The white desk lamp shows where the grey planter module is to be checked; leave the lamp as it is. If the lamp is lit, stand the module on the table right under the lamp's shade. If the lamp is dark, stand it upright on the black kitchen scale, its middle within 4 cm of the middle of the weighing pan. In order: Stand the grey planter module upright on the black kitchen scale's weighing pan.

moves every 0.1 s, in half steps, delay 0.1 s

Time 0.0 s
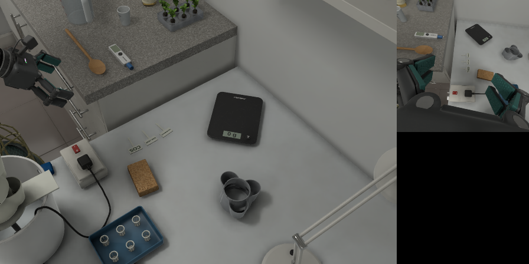C551 R415672433557574536543510410112e335545485

hold
R513502499497502500500e518512518
R533508493494502500500e548534548
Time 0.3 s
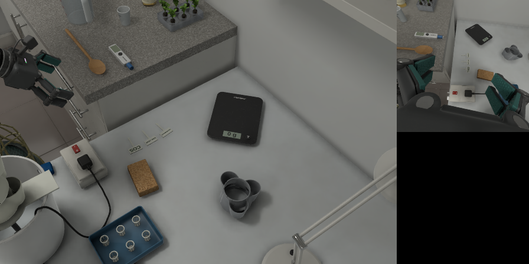C551 R415672433557574536543510410112e335545485

R559518491489504500500e568548557
R585526486483508500500e571548548
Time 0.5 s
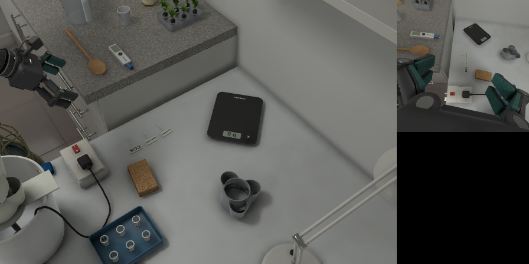C551 R420673433557575533542508409112e340548490

R598528482480510497500e569548541
R603530482479510496500e561542524
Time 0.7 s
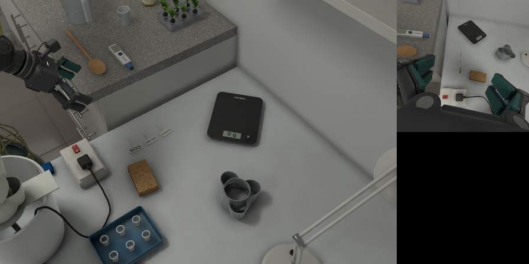C551 R430676431558577526539502408112e348553495

R606532484477512497500e558544524
R606534484477512497500
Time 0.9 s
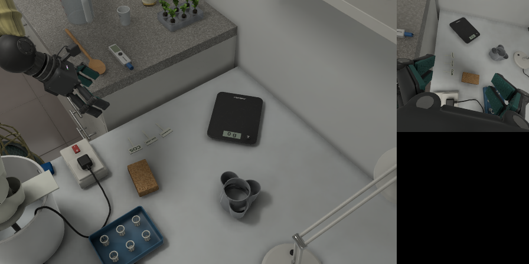C551 R441680429560578518536494407112e355558497

R606534487477512494500
R606536487476512493500
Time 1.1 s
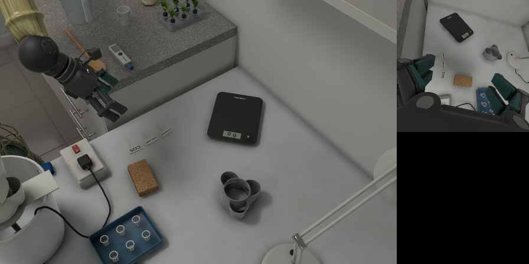C551 R452684427561579509532487406112e362564501

R606536487476512493500
R606536487476514493500
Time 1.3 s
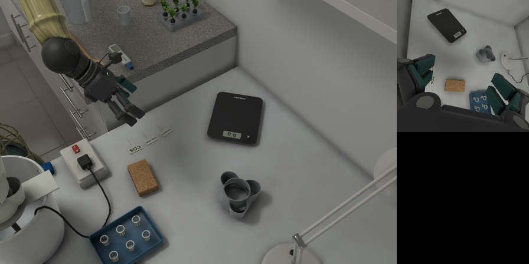C551 R464688426562578500528478407112e369572505

R606536490476514493500
R606536490475512492500
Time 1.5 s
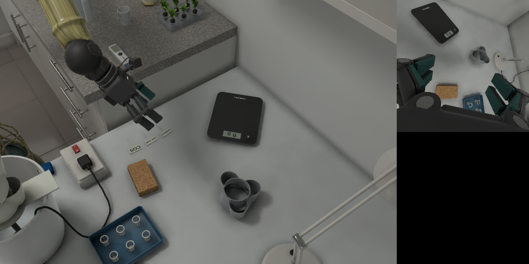C551 R476692425563577491523470407112e376580509

R606534490475512492500
R606534490475512492500
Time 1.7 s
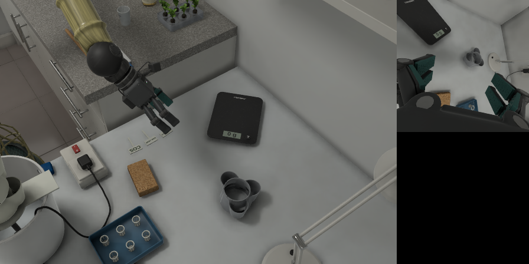C551 R487697424565574481518461410112e382590513

R606534490476512490500
R605536489476512490500
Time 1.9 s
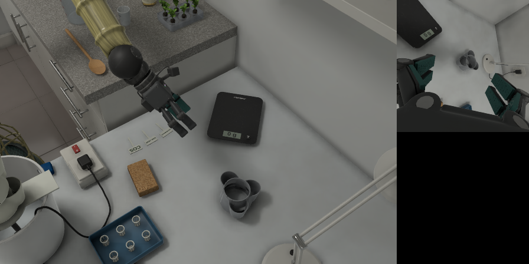C551 R498701423565571472514453413112e388599516

R606536487476512490500
R607534489476512490500e551572480
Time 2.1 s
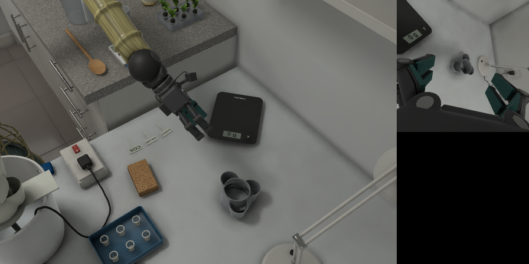C551 R510705421566566463509445417112e393608516

R606534487475512489500e554552455
R606534487476510487500e558524419
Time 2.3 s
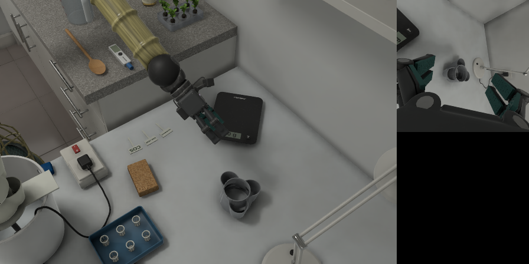C551 R521709420566560455503438422112e399615513

R607534486476510487500e562528404
R610530486477510486500e562562418
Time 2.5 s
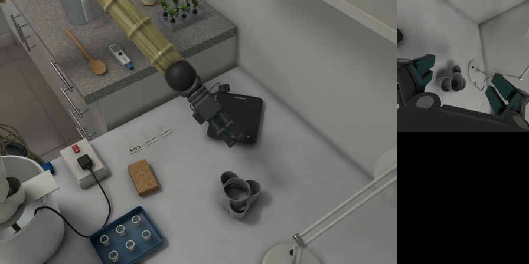C551 R532714419566553447498431427112e405616503

R609534487476510487500
R606536487475508486500
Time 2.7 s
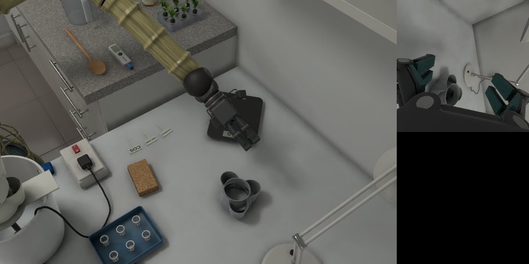C551 R544718417566546440491426434112e412621492

R602534483476508484500
R595534482476508484500
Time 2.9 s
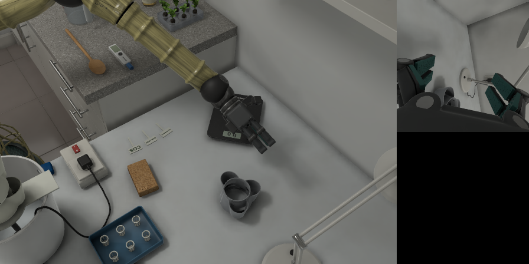C551 R555722416565537434486420441112e418633485

R578528484477506486500
R557520489483504489500
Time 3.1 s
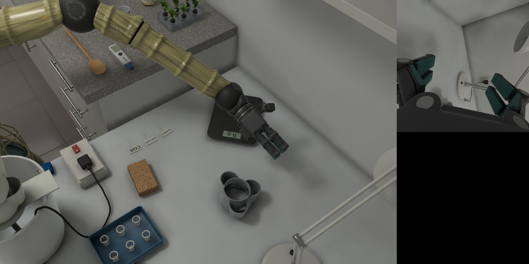C551 R565726413564529429480417449112e423648478

R537508491487502490500
R520502494493500493500
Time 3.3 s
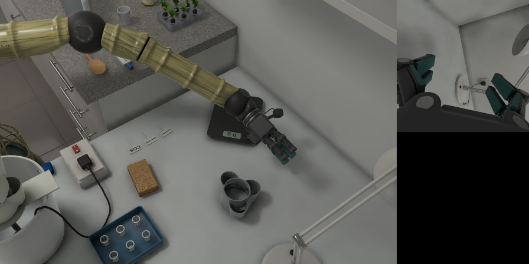C551 R570728412563523426476415453112e425661472

R510500499496498496500
hold
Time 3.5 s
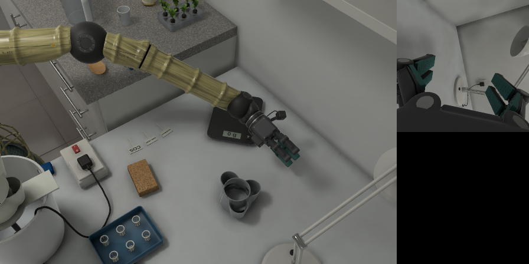C551 R572729411564520425475414455112e426667469

hold
hold
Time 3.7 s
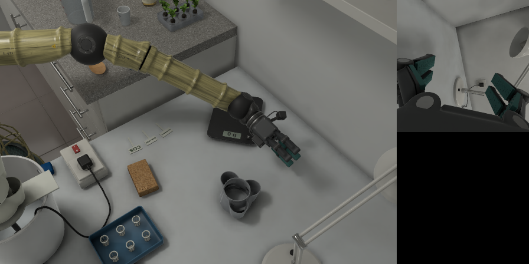C551 R572729411564519426474414456112e426668468

hold
hold
R500496503
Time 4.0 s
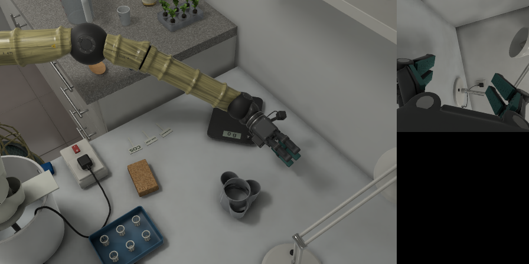C551 R572729411564519426474414456112e426668469

hold
hold
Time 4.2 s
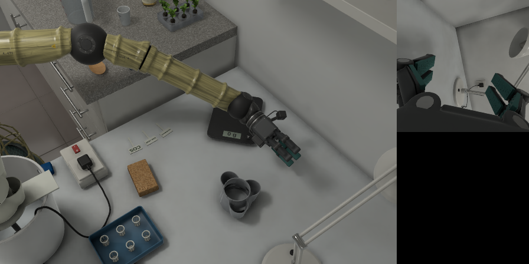C551 R573728412564519426474414456112e426668469

hold
R489496500506504497500
R477492500510508493500
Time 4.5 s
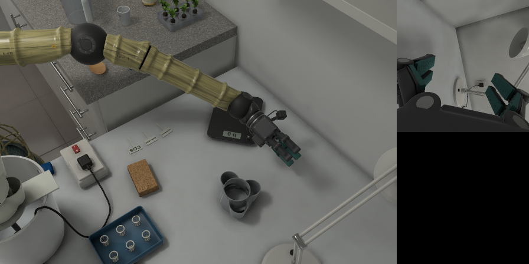C551 R573729412564519426474414456112e426668468

R467488501517514489500
R459490501523516486500
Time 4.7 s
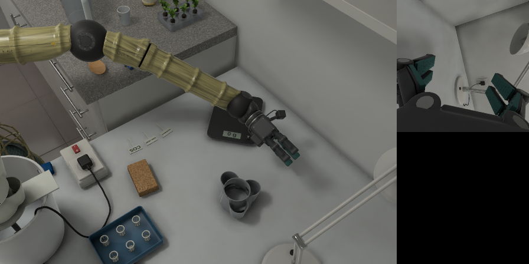C551 R571728411563520425471416453112e426665470

R453492499524518484500
R449494497527520484500
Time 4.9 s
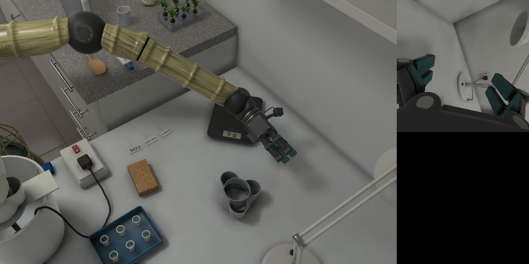C551 R566727412559523423464422449112e425660473

R449494500527522484500
R448494499525522483500
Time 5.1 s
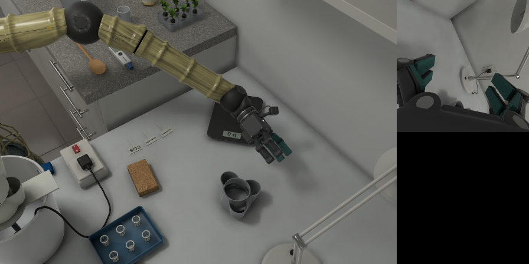C551 R561727411556527422456430444112e424654476

R446494500527520482500
R445492501527520482500
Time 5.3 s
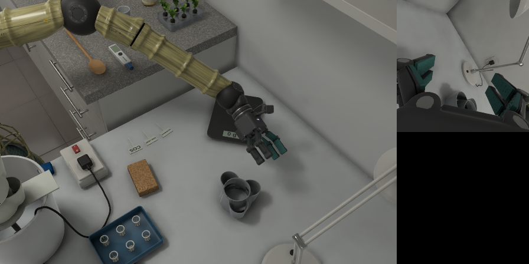C551 R556726411551531420447439442112e423649479

R445490501525522483500
R446492503525522483500
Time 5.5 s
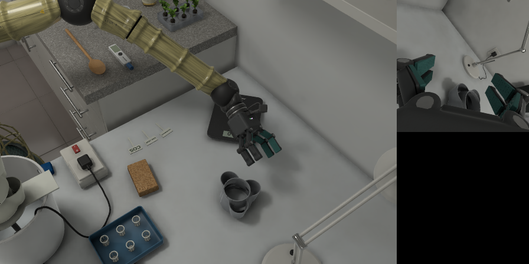C551 R550726411548536420439449440112e421642481

R446494500527522482500
R446494500527522482500
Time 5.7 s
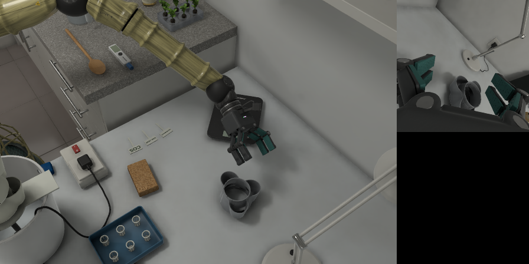C551 R544725411545540420431459441112e420637483

R445496501524522482500
R446500500524520482500
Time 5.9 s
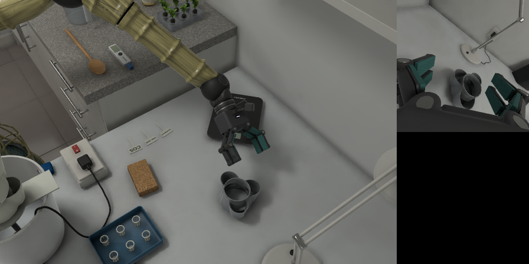C551 R539725411542545421424470443112e418631484

R451506499523520483500
R456510496521520484500
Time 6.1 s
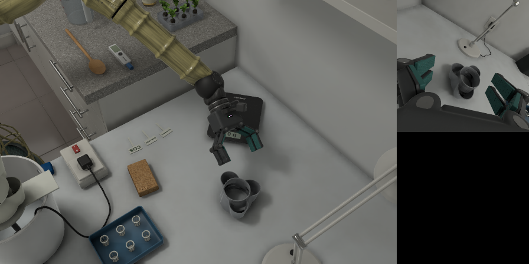C551 R533725411539549422418481446112e416626486

R465514496518516487500
R473512496516512490500
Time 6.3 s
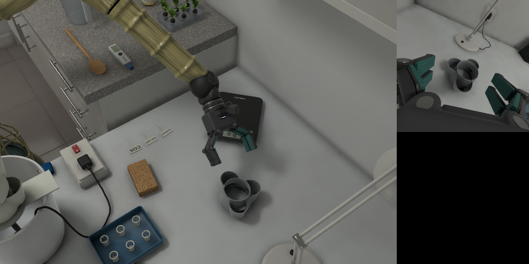C551 R528726411537553423413490451112e415623486

R482508496510508493500
R489506497504506496500
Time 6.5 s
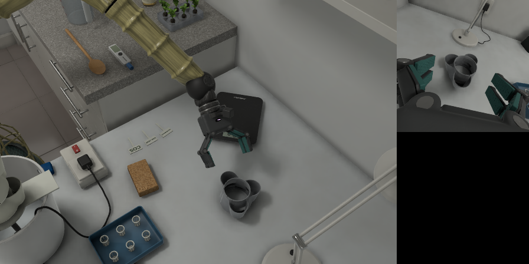C551 R525727410536555425411497455112e414621486

R493504499501504499500
R497502500
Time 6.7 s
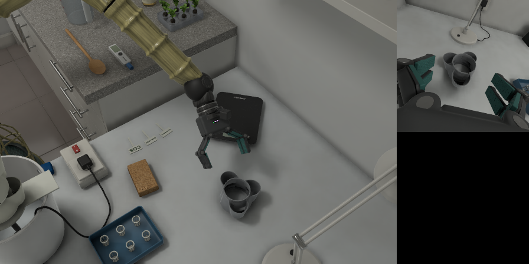C551 R524728410535556425410499457112e414621486

hold
R497498500501500499500
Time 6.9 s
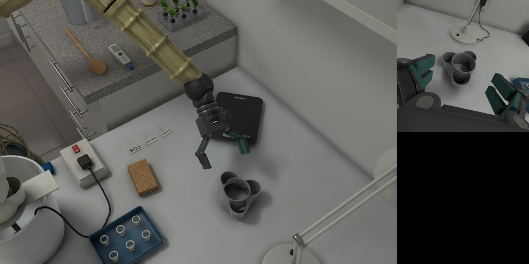C551 R524729410535556425409500458112e414621486

hold
R499498501500500500500
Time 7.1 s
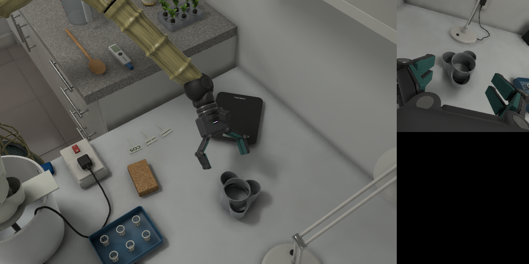C551 R524729410535557425409500458112e414621486

R499500501499500501493
R497514503
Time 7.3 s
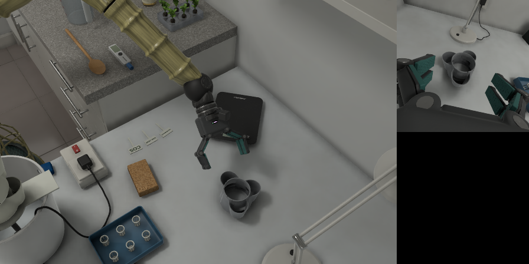C551 R523729410535557425409500458112e414621486

R497530503500502500487
R500546500
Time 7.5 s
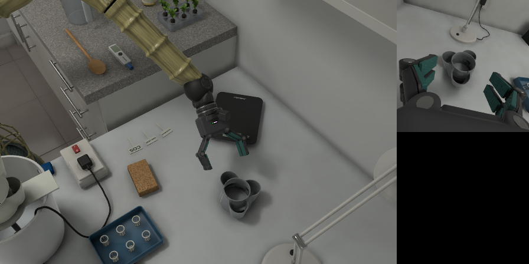C551 R523730410535557425409500458105e414622487

R501556496500500500492
R501552490500500500500
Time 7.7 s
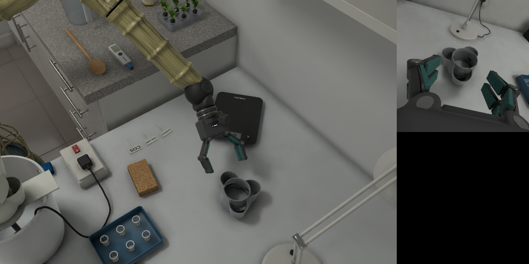C551 R523735410534557425409500458097e416626487

R506538489500500500492
R504522490
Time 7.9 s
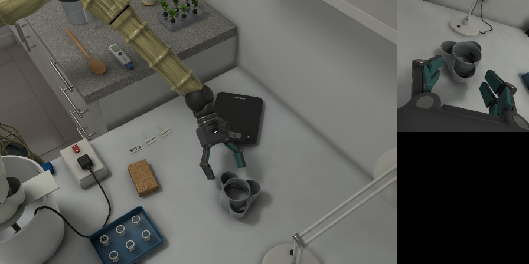C551 R524741409534557425409499459090e417631487

R501512493
R501504496
